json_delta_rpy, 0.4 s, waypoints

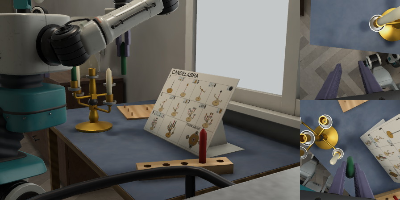R 417 -104 319, -1 -1 -100, 33 -94 0, 19. L 347 302 218, 0 0 -100, -15 -99 0, 44. Base. Camera -581 -980 401, 78 59 -19, 60 -80 0

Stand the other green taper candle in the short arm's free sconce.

{"right": {"position": {"x": 69.3, "y": 138.6, "z": 4.7}, "rotation": {"roll": 0.5, "pitch": -0.5, "yaw": 9.3}, "grip": 0.00}, "left": {"position": {"x": 0.3, "y": 0.0, "z": 0.1}, "rotation": {"roll": -0.1, "pitch": 0.0, "yaw": 0.0}}, "base": {"forward": 0.1, "left": 0.0, "turn_left": 0.0}}
